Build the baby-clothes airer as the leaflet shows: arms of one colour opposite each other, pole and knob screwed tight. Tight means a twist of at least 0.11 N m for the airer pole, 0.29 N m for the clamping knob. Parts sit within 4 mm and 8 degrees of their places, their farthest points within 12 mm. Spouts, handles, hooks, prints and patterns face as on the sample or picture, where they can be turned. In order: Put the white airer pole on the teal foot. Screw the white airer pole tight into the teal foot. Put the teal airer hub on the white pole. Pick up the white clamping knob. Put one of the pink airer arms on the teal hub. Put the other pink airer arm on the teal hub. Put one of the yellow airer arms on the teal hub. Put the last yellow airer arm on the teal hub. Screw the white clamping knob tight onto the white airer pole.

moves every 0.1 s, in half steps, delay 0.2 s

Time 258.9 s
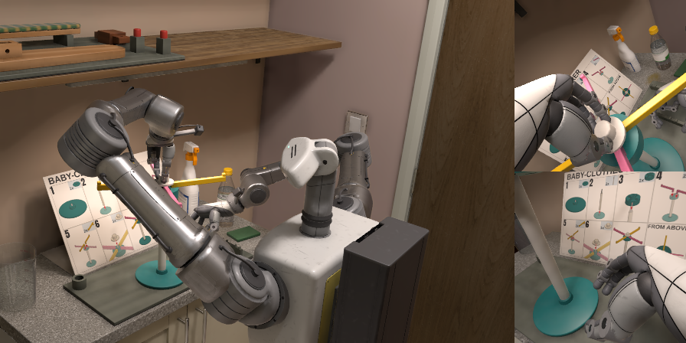C521 R470707634466575443414500551046t514520634i526581635m507582635r489544571e587643675 L447651617500600501530501405016t516466633i527432635m504436634r488453560e430593509

Lt505461481
R502500499 Lt505461481
Lt505461481
Lt505461481
Lt505461481
Lt505461481
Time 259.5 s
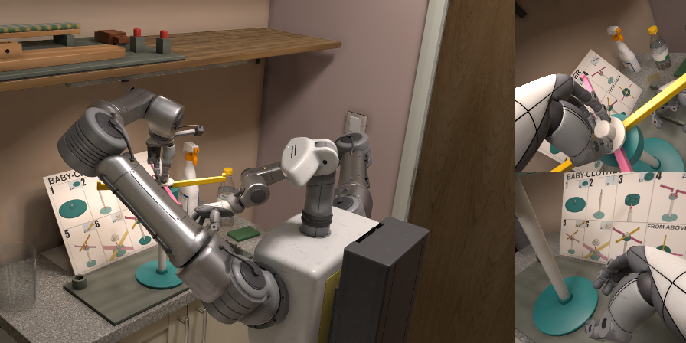C521 R470707634466575443414500551046t514520634i526581635m507582635r489544571e587643675 L447651617499600501530501405016t516466633i527432635m504436634r488453560e430593509

Lt505461481
Lt505461481
Lt505461481
Lt505461481
Lt505461481
Lt505461481
Lt505461481
Lt505461481
Lt502477492i497513496m501510496
L502510499497498499500t500498500i500501500m500501500
L503506501t500501500i500499500m500499500
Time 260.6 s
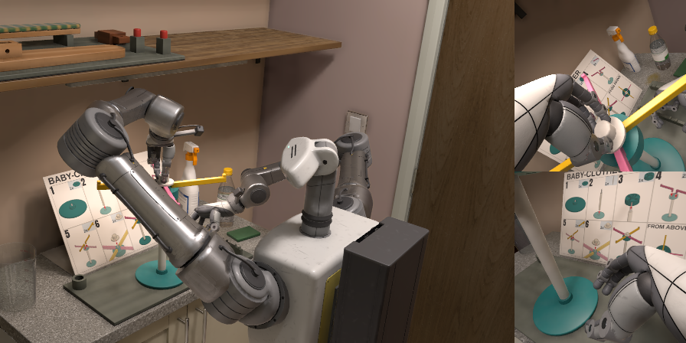C521 R470707634466575443414500551046t514520634i526581635m507582635r489544571e587643675 L448651617499600501530501404017t516467633i527432635m504436634r488453560e430593509

L503502501497498499500
L504496498500496500500t500500499i500499500m500498500
L503494496500496500500i500498500
L503492496500490500500t500502499i500495500m500495500
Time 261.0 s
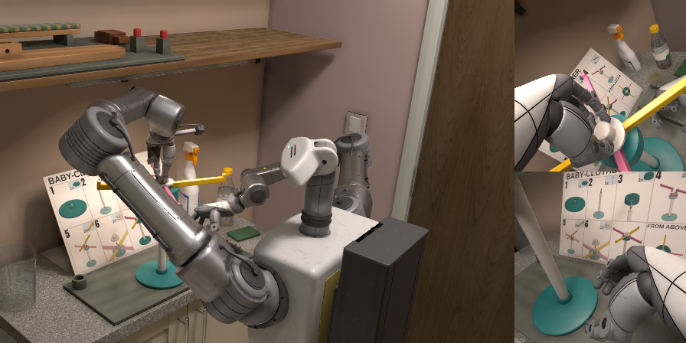C521 R470708635466575443414500551046t514520634i526581635m507582635r489544571e587643675 L448651617500600500532500405021t515470634i527431635m504434634r488453560e431593510

L503494496500476500500t499505500i499493500m501490501r500502505
R501498497 L501496497500458500500t499506501m502489501r501503507
L501498497500440500500t499504501i499497500m502494501r501503507e561452530
L501498497501428502500t500501501i499499500r500501506
